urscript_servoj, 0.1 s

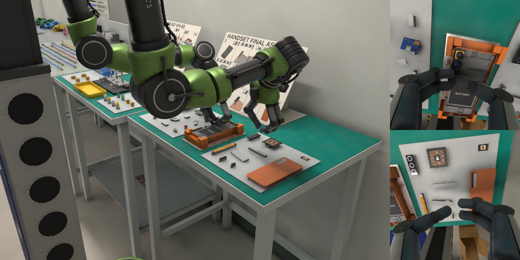R joints 8 0 100 41 -103 90, 459 -204 97, 0 0 -100, 0 -100 0, 10, tips 0 -14 129, 12 13 131, -12 13 131. L joints -18 5 83 38 -74 107, 479 21 31, 0 0 -100, 8 -100 0, 4, tips 0 11 130, 12 -10 131, -12 -9 130. Torso joints 735. Base. Camera -229 -817 527, 54 73 -43, 80 -60 -2
servoj([0.1404, -0.0024, 1.7508, 0.7110, -1.7940, 1.5750]) # right
rq_move(234) # right
set_thumb([0.000, -0.014, 0.129]) # right
set_index([0.012, 0.013, 0.131]) # right
set_middle([-0.012, 0.013, 0.131]) # right
servoj([-0.3183, 0.0902, 1.4523, 0.6628, -1.2944, 1.8662]) # left
rq_move(248) # left
set_thumb([0.000, 0.011, 0.130]) # left
set_index([0.012, -0.010, 0.131]) # left
set_middle([-0.012, -0.009, 0.130]) # left
set_torso([0.735])
set_base([0.000, 0.000, 0.0000])

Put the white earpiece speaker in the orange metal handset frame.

rq_move(242) # left
set_thumb([0.000, 0.013, 0.130]) # left
set_index([0.012, -0.011, 0.131]) # left
set_middle([-0.012, -0.011, 0.131]) # left
set_base([0.000, 0.000, 0.0001])
